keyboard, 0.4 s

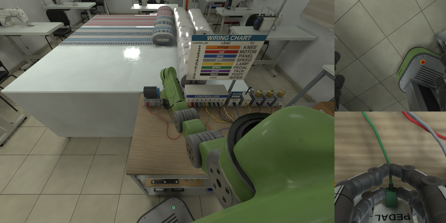R 4 672 618, -2 100 -3, -100 -2 1, 0, tips 19 -5 146, 18 4 146, -18 15 146, -18 -12 146. L -566 696 -95, 0 100 0, 61 0 79, 126, tips 18 74 147, 18 -74 147, -18 -74 147, -18 74 147. Base. Head -30 50. Camera 721, 0 76 65, 100 0 0

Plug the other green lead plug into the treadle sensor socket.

R> s3 L> d1
